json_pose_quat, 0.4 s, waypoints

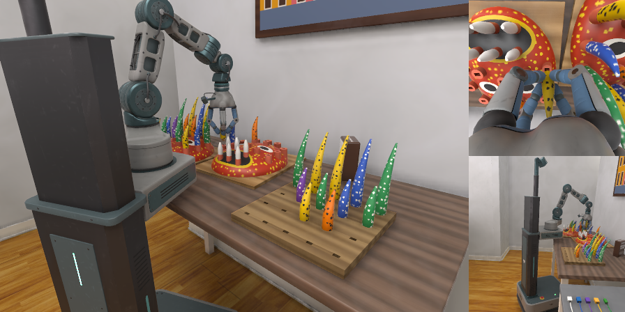R 470 -61 939, 1 2 -100, 91 42 2, 18, tips 0 -17 157, 20 0 157, 0 20 157, -17 0 156. Base. Camera -567 -506 1203, 88 34 -32, 35 -94 -3
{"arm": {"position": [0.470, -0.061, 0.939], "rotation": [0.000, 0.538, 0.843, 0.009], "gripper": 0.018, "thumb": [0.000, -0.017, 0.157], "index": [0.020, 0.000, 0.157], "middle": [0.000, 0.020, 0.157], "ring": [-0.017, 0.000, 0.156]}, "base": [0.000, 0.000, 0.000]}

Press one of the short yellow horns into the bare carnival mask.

{"arm": {"position": [0.471, -0.061, 0.922], "rotation": [-0.009, 0.534, 0.845, 0.011], "gripper": 0.003, "thumb": [0.001, 0.004, 0.145], "index": [-0.015, 0.001, 0.133], "middle": [0.003, -0.014, 0.135], "ring": [0.011, 0.001, 0.137]}}
